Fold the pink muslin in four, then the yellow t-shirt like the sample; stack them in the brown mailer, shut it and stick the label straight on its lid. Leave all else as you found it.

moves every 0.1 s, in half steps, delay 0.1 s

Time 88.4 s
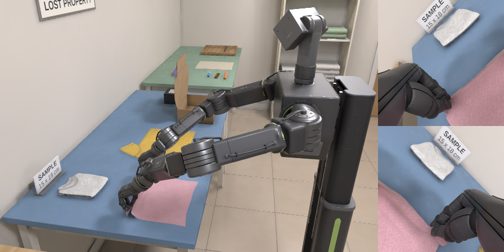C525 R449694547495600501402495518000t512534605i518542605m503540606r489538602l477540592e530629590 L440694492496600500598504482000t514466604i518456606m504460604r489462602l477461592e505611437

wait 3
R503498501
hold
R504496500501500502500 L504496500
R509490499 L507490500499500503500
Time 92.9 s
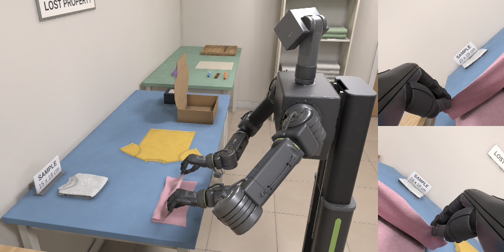C525 R490690541437576512425436514000t512534605i519542605m503540606r489538602l477540592e570663600 L480690485437577512575564486000t514465604i519456606m504461604r489462602l477461592e528633411

R519520500503500521500e532520488 L518520494503500521500e525540504
R519520500503500521500e531518486 L518520494503500521500e532542502
R519520500504500523500e530518484 L518520494504500523500e537546504
R518522499503500521500e528516484 L518520494503500521500e540546504
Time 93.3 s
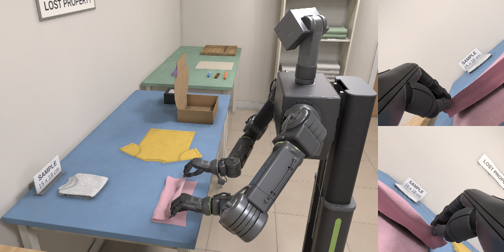C525 R492693540428568513433426513000t512534605i519542605m503540606r489538602l477540592e575666597 L482693484428568513567573487000t514465604i519456606m504461604r489462602l477461592e532640411

R516518500504500519500e523514484 L515520494504500519500e537540504
R513514502504500514500e521512488 L513516495502500515500e530530503
R508510502e515508494 Le518518503
hold
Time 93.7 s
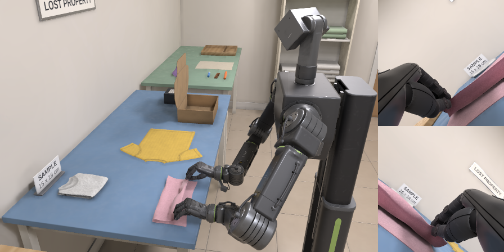C525 R495696540420559514442419511000t512534605i519542605m503540606r489538602l477540592e580669595 L485696483421559515558581489000t514465604i519456606m504460604r489462602l477461592e538647412

R504500502501500502500
hold
hold
Rt506536478i496478488m502489493 Lt503467480l500499500
Rt504526486i497486493m501496496r500505501l499504500e510504497 L503498498t502477488i497515493m500502498r500495501l499495501e510504497
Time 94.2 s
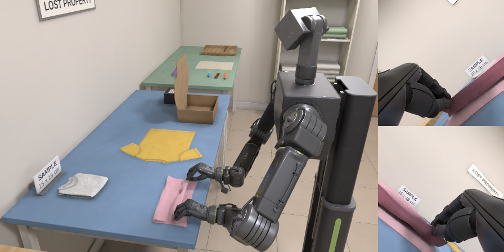C525 R495696540419557515444418510000t512534605i519542605m503540606r489538602l477540592e581669594 L485696483420557515556582489000t515465604i519455606m504460604r489462602l477461592e539648412

R504498502t502505496i499502499m500509500r500509501l497514501 L505498497t499496497i499499499m499491500r500491501l498487501e514506496
Rt500489499i499513500m500517501r500517501l498518501e519508493 L506496499t497512500i498491499m499484501r500483501l500484500e516508495
R505496501t500486500i499512499m501514500r500512500l500512500 L506494499t497516501i496488499m499487501r500488500e514508496
R505496501t500485501i499512499m501509499r500507499e521508492 L507496500t498516502i498489499m500489501r500493499e514508496
